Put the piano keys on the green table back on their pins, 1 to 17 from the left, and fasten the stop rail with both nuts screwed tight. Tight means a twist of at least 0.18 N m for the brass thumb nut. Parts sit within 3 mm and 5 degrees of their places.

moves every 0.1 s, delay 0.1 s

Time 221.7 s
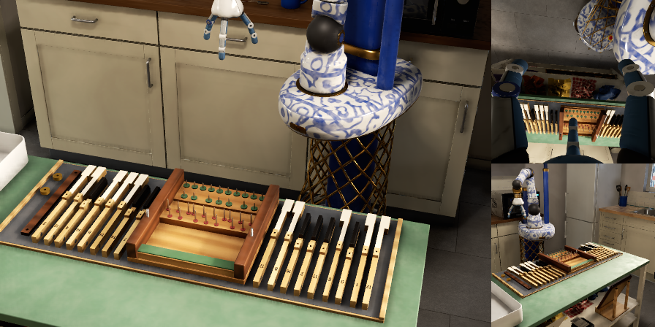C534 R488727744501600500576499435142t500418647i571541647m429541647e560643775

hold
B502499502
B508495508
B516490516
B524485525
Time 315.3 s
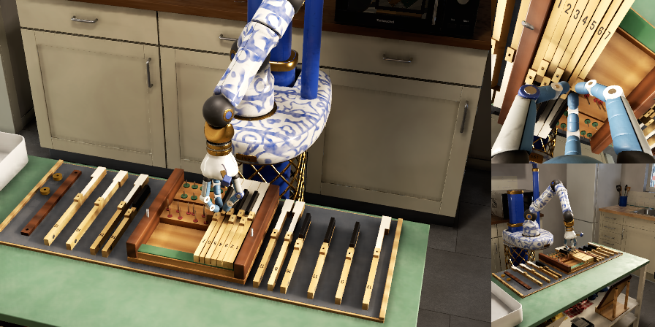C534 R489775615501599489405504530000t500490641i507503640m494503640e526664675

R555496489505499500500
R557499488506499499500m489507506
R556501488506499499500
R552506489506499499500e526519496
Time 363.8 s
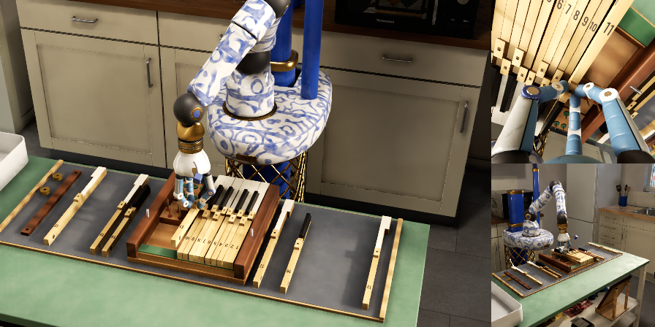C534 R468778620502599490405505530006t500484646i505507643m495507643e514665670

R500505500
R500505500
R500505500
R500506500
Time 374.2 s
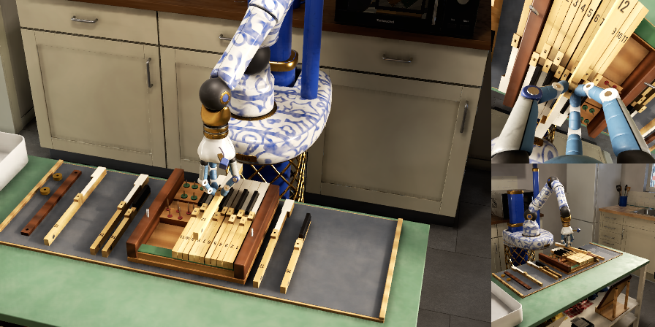C534 R480769623501599488404505529006t500485646i506507643m495507643e521658681

R471507510
R481508506
R490508503
R496505501
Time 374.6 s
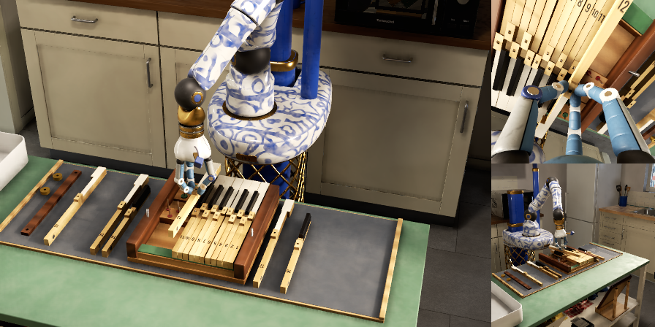C534 R467772627501599487404505529006t500485646i506507643m495507643e513659677

hold
hold
hold
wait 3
R500501500499500501500
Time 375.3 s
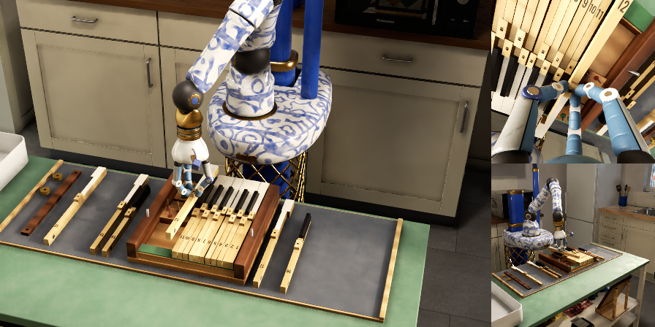C534 R467773627501599487404505529006t500485646i506507643m495507643e513659677

R500503501498501501500
R501504501
R500504500
R500505500
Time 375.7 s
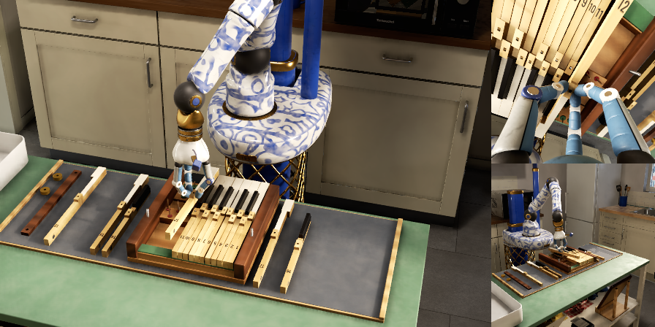C534 R467775627500599486405504529006t500485646i506507643m495507643e513659677

R500506500
R500506500
R500505500
R500505500
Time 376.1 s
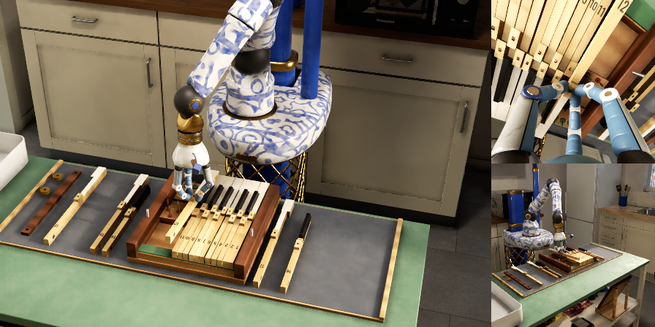C534 R467777627500599486405504529006t500485646i506507643m495507643e512660675

R500505500
R500504500
hold
hold
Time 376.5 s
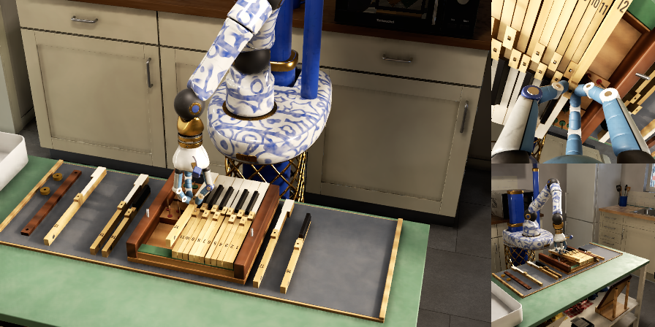C534 R467779627500599486405504530006t500485646i506507643m495507643e512661674

hold
R500500500t500513494i488491492m512491492
Rt500499500i499500500m501500500
Ri501500500m499500500
Rt500499499i501501499m499501499
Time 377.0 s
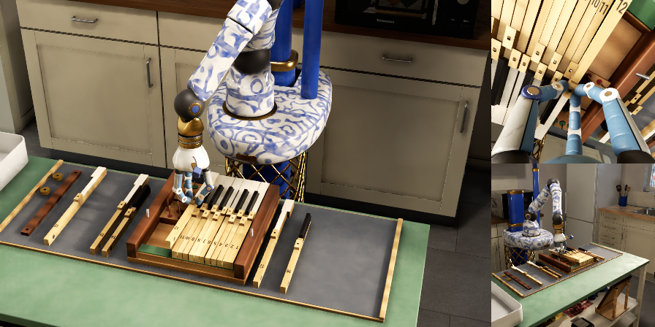C534 R467779627500599486405504530008t500483647i506507644m495508644e512661674

Rt500499499i501501499m499501499
Rt500498500i502501500m498501500
Rt500494500i508503501m491503501
Rt500495500i509503502m489503502
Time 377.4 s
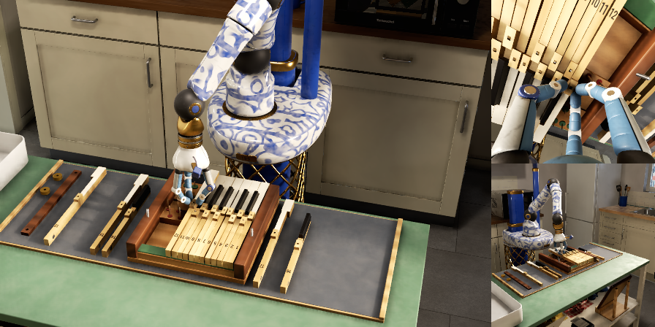C534 R467779627500599486405504529014t500481646i509509644m492509644e512661674

Rt500497500i509502502m490502502
Ri506501502m494501502
hold
Rm498500501
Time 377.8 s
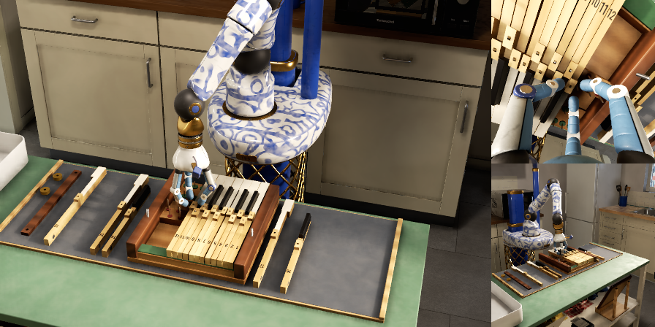C534 R467779627500599486405504529029t500476646i518511646m482512646e512661674

hold
Ri501500500
hold
R498497501i500499500m501500500
R494492502t500505498i493496497m507496497
R483490505t500501500i498499500m502499500
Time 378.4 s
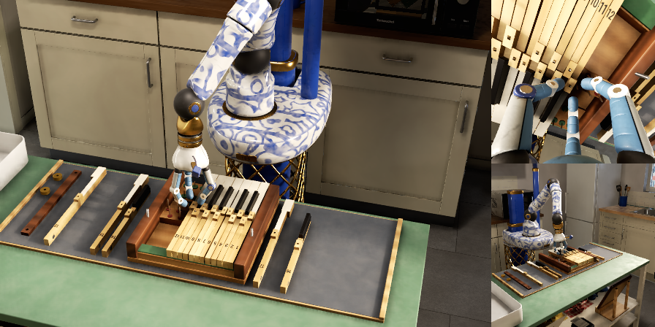C534 R466778627500599486404504529027t500477646i519510646m482511646e512660675

R469491508501500500500t500503500i496498499m504497499
R458494511502500500500t500508497i490494495m510494495
R451497513503500500500t500499500i500500501m500500501
R447499515503500500500t500498501i504502502m496503502
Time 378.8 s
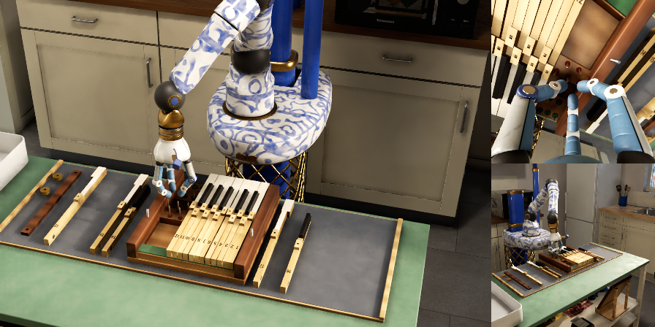C534 R453775631500599487405504529013t500483644i512507643m489506643e506661674

R446500515503500500500m493504503e472514486
R447500514503500501500
R447500514504500501500t500500501
R447500515504500500500
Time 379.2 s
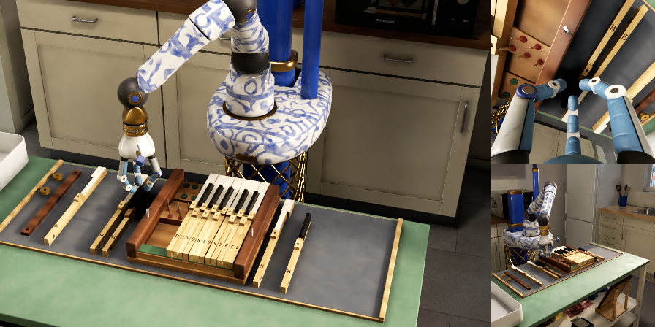C534 R431775637500600492404503529025t500479646i517510646m483510646e494666669

R446500515503500500500
R447500515503500501500
R447500514503500501500
R450504513502500500500
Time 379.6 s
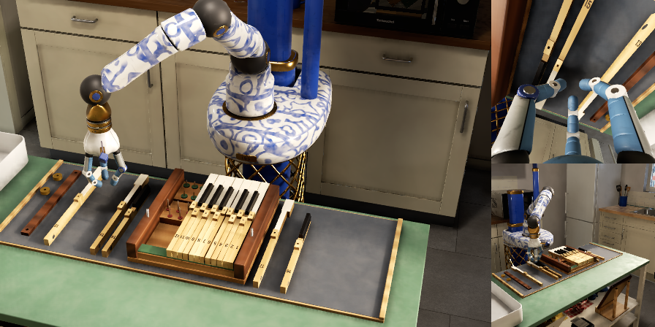C534 R406775644501600498404501529025t500479647i518510646m482510646e475676665

R455510512502500500500e466526498
R465516510e473526497
R478521506501500501500e481522497
R488521503
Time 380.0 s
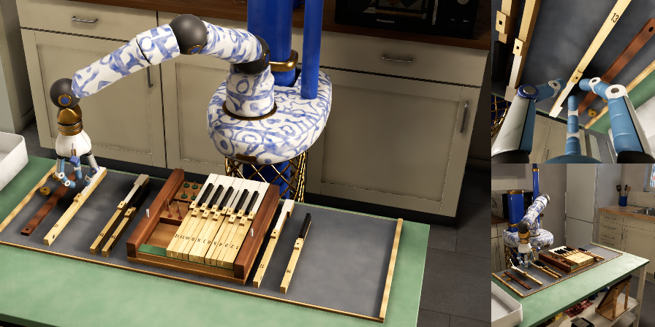C534 R391780647502600500404502530025t500479647i518510646m482510646e465684665

R495517501
R499510500
R500504500
hold
